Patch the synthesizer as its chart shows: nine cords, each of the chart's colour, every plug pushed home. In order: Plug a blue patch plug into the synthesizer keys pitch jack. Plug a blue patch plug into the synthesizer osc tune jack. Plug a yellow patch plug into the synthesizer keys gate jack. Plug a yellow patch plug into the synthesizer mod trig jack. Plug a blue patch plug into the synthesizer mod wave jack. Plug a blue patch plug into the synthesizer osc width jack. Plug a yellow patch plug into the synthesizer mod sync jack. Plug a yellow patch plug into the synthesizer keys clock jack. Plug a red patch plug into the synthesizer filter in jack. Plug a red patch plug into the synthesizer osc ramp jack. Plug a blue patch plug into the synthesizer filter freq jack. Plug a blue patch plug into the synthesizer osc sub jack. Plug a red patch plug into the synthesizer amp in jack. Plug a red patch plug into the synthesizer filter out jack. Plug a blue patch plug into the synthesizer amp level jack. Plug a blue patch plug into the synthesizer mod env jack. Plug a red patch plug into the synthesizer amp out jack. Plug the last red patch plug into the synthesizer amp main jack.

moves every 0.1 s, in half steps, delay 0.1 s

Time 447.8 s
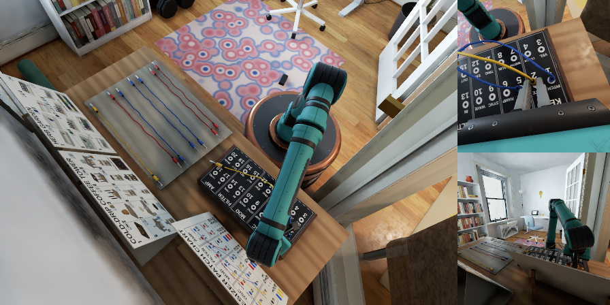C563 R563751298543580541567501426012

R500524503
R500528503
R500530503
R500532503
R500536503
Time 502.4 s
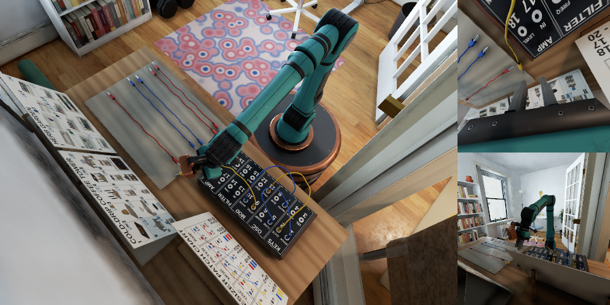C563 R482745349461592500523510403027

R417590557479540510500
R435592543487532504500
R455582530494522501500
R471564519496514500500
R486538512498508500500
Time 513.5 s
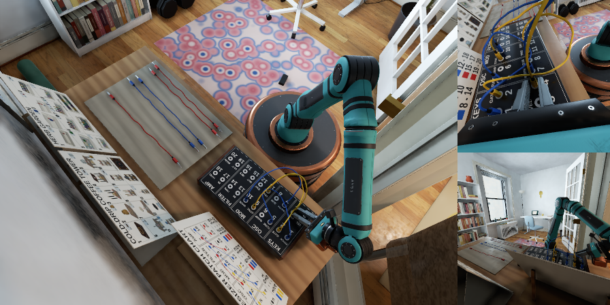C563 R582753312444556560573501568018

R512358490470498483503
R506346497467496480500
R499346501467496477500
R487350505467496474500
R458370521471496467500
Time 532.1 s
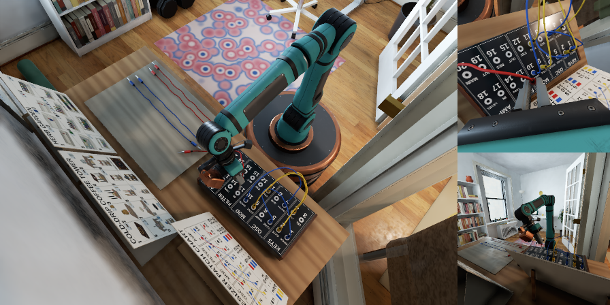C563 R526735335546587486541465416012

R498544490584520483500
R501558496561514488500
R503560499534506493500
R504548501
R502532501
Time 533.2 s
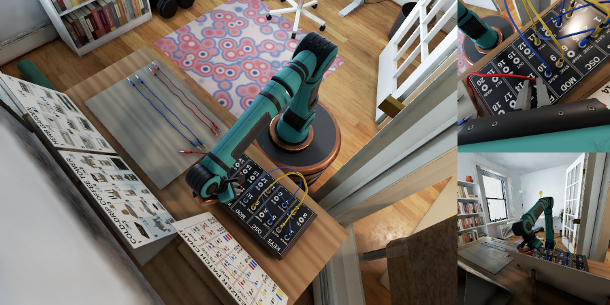C563 R525749334554582518530500405012

R502514501
R502518501
R502518501
R503514503
R501508503
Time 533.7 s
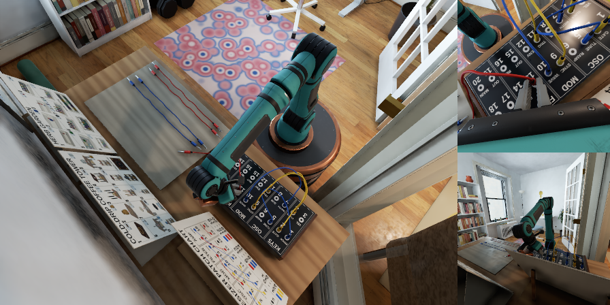C563 R525753334554582518530501405012

R502502501500502500500
hold
hold
hold
R502508501
R502518501
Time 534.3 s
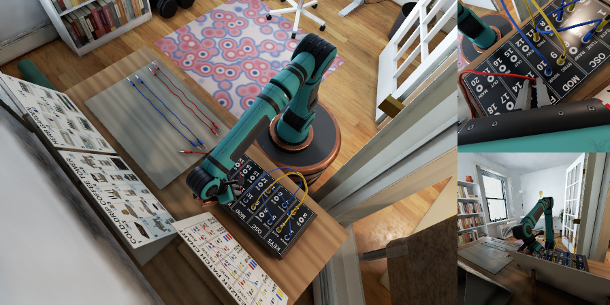C563 R525754334554582518530501404012

R502526501
R502530501
R502530501
R502534501
R502528501
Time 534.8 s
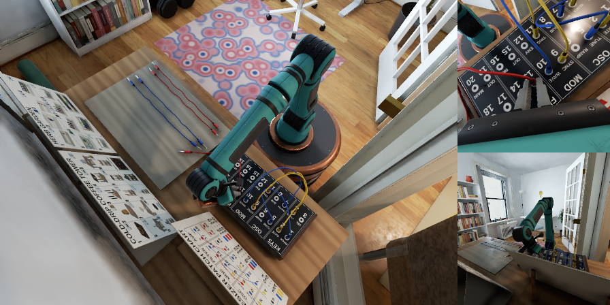C563 R525758334555582518530501405012

hold
R502512501499500502500
R504510501
R504504501
R504496501
R504494501
hold
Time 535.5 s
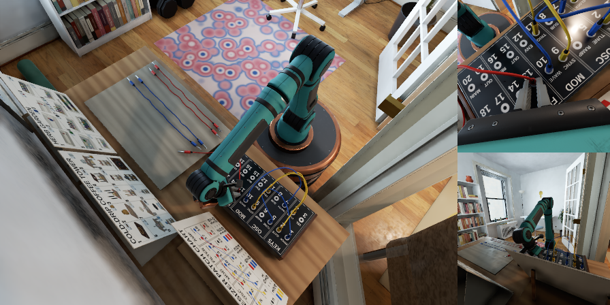C563 R525759334555582518530501405012

hold
R502494501500500500510
R502494501500500500506
hold
hold
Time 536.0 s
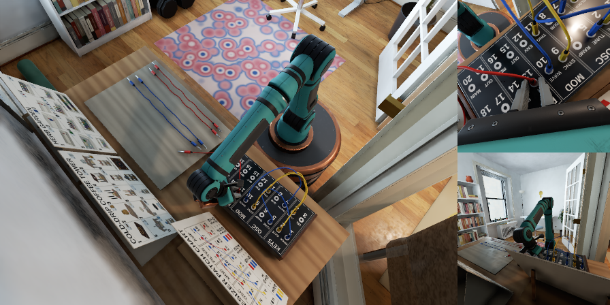C563 R525759334554582518530501405018

hold
R496490501
R488476498
R477452493499500504500
R468426490498500512507
R469392492492502533500
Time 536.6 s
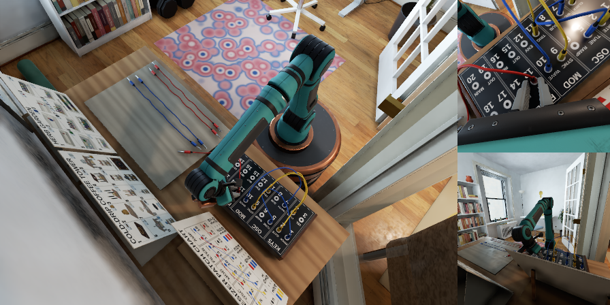C563 R523754333553583517530501405018

R475372499489506555507
R471378520488512578500
R459408540491518595500
R440452563493520604500
R429486580492518607500
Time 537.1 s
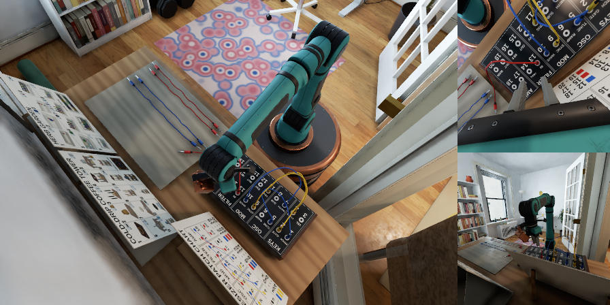C563 R514731336506599509520508402029

R416512595490512606500
R412524604485502605500
R414530605481492595500
R419532603480482583500
R421538597481478565500
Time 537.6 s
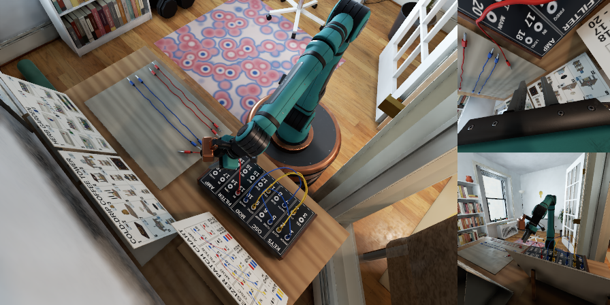C563 R495734358436576501508507401029

R426544594482474551500
R431556589486472535500
R439570580491474519500
R448586567495478505500
R459594550499484496500
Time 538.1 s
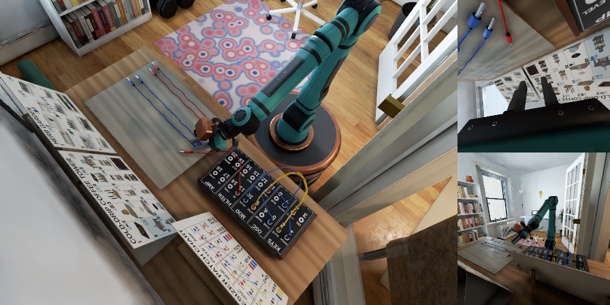C563 R478746377418553479525501403029

R471588536503490490500
R483568522503496490500
R491544514502498494500
hold
hold
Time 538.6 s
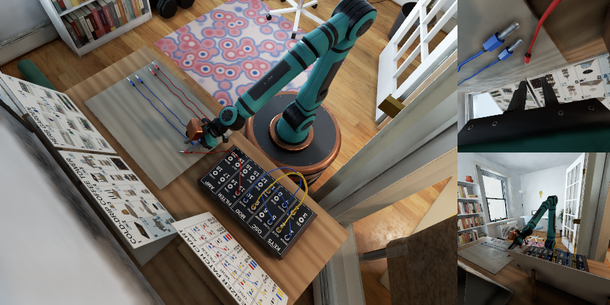C563 R472762383422557474531500405029

hold
hold
R500510500
R500522500501500498500
R498536499501498498500
R497540501
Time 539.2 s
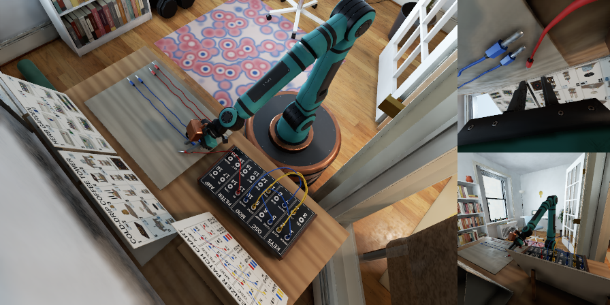C563 R472766383422558474531500405029

R499538502
R502532501
R502524501
R502518501
hold
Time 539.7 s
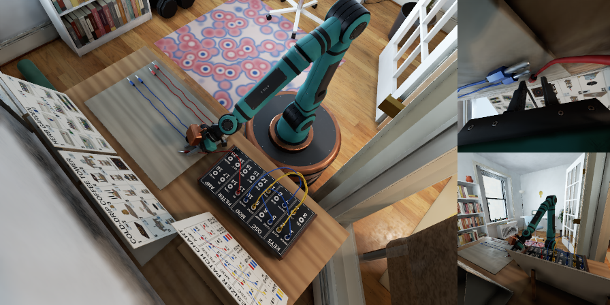C563 R472773383423558474532500405029

R502502501
hold
R502502501500500500471
hold
hold
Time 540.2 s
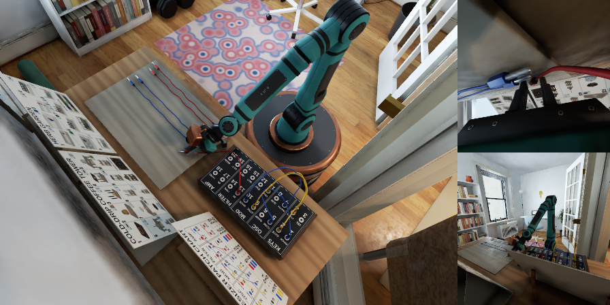C563 R472774383422557474532500405013

hold
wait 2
R500492500
R502476501
R505444497499500502500
R511412491496500505500
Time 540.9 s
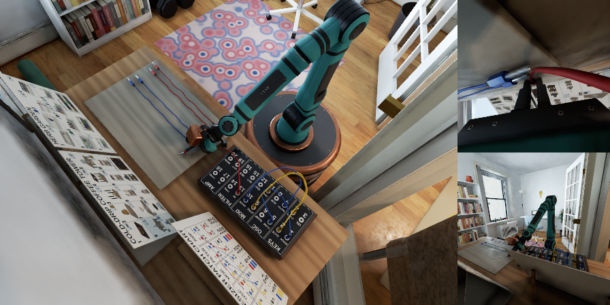C563 R472772383423558474532500405012

R521380482494500513500
R531358470489500520500
R546352458489502521500
R558358448490506518500
R573378432492510510500
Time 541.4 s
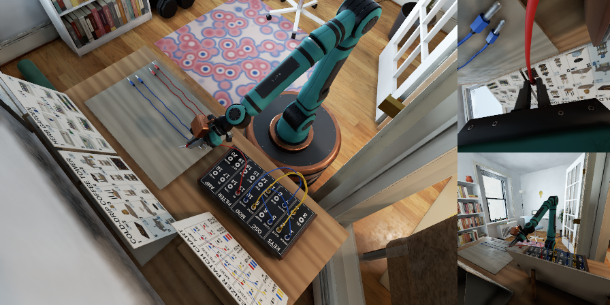C563 R478745377416547472531498405012

R586400421498514499500
R596420410502516486500
R601436403507518473500
R605446400511516462500
R607452398515514450500
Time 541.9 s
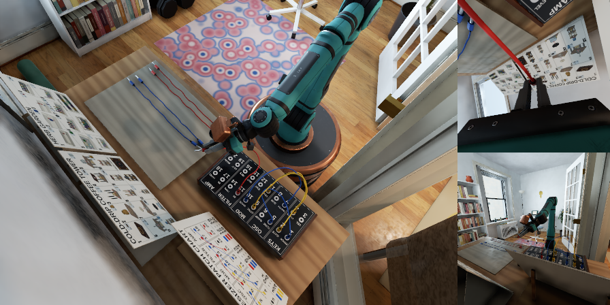C563 R498724358417553482519497402012

R610454396517510438500
R614454392519502428500
R616454391521494420500
R618454389520484412500
R617456390518474408500
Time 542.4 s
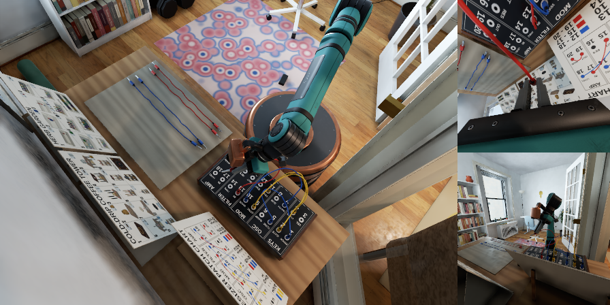C563 R521715337447585494515503401012

R613464392517466404500
R599494408517464407500
R578532425518466411500
R548568456519476430500
R521590481520486448500
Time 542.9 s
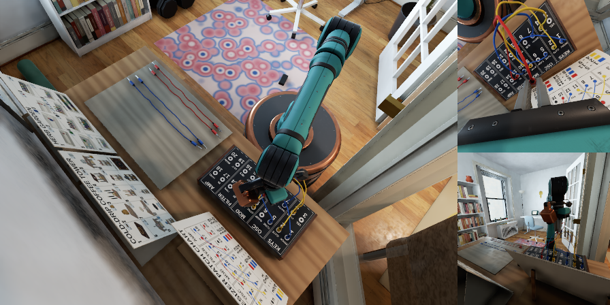C563 R546713313519598506541497409012

R506602496520492463500
R501606503519496469500
R498604504521498472500
R498598504517498475500
R498584504511498483500
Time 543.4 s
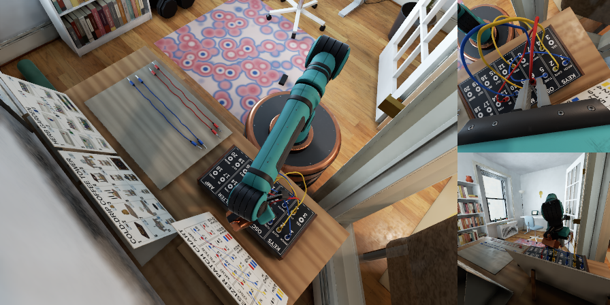C563 R548733312543588521545499411012

R501570503507498490500
R501548503
R501532503
R501514503
hold
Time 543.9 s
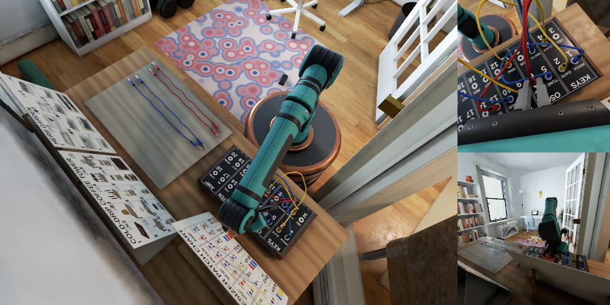C563 R548748312550582527546500411012

hold
hold
hold
R501502503501500498500
R501506503
R501514503
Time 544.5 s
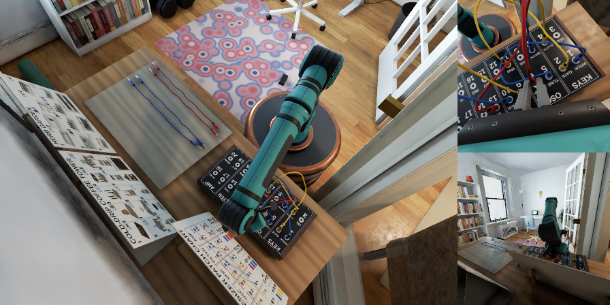C563 R548750312551582527546500411012

R501518503501502498500
R501518503
R499514502
R500508500
hold
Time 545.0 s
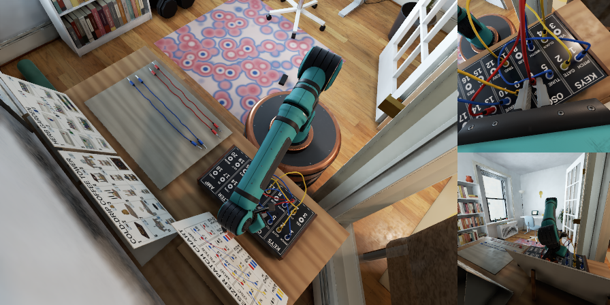C563 R548754312552581527546500411012

hold
hold
hold
R501508503
R499518502
R499526502
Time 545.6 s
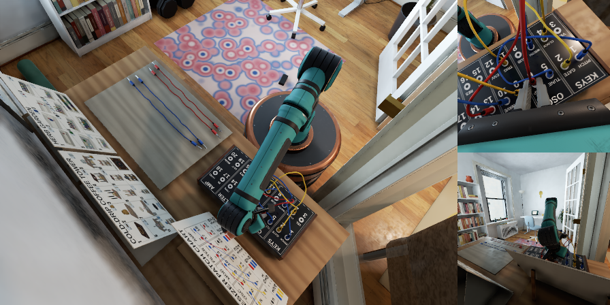C563 R548755312552581527546500411012

R500530500
R500530500
R502532501
R502526501
hold
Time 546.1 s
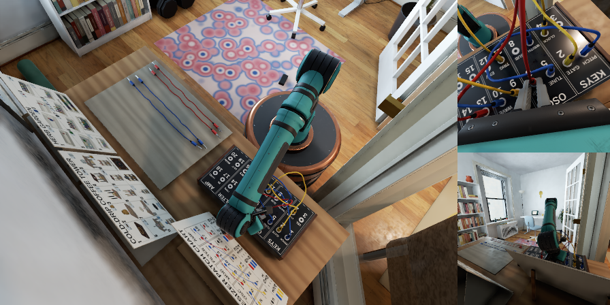C563 R548759312552581527546500411012

R502514501
R502510501
R502504501
R502496501
R502494501
hold
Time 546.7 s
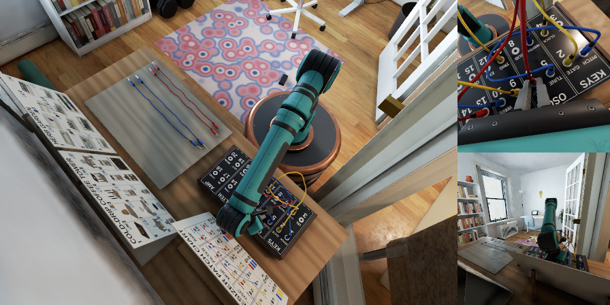C563 R548759312552581527546501411012

hold
hold
hold
hold
hold
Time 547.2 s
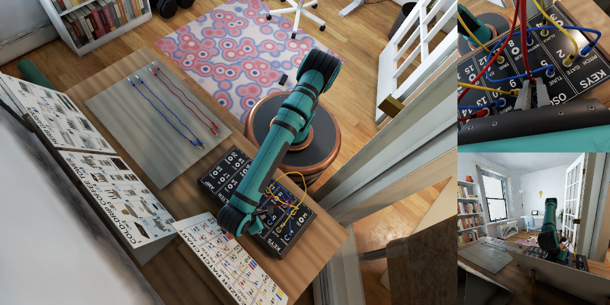C563 R548759312552581527546501411012

hold
R500494500498500499510
R500494500498500499506
hold
hold
R497494501
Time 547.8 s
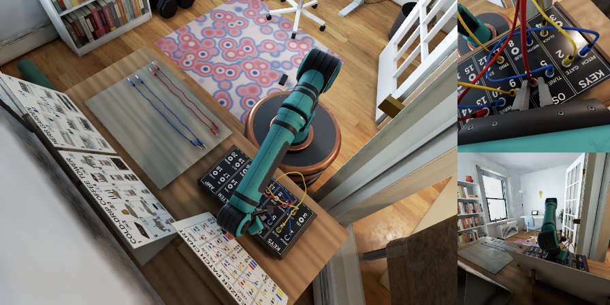C563 R548759312552581527546500411018

R492484498
R483466494499498502500
R472442488497498501500
R472410485487494502500
R479378489475488505500
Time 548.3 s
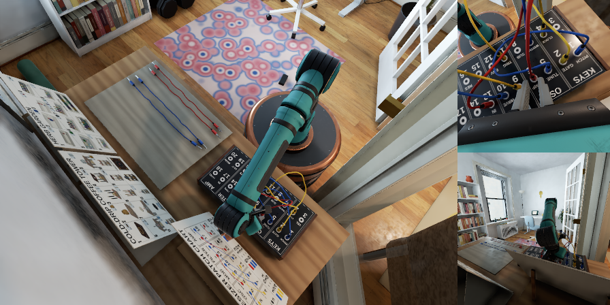C563 R544750310551582525547498412018

R489354494462480507503
R496342500458476509500
R487348510453470508500
R473358530448460506500
R452392559444450500500
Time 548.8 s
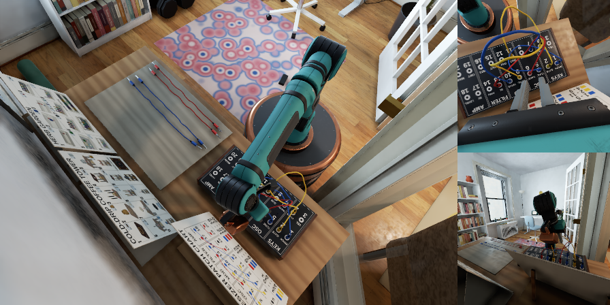C563 R541720310543590508562477425021

R431440591445440496500
R419488613447436492500
R413516623450436491500
R414530624449440493500
R415540623449444495500
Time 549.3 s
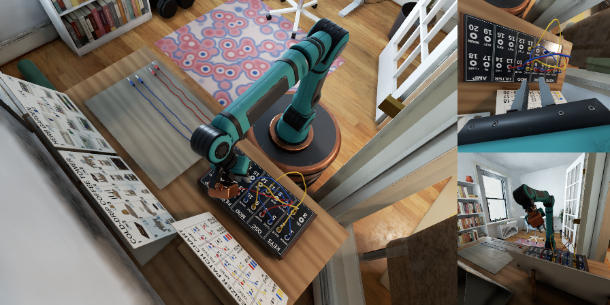C563 R523713334549587490585450481021

R418546620448446497500
R420552617448448498500
R420560614446452501500
R420568613447454502500
R423572612446456504500
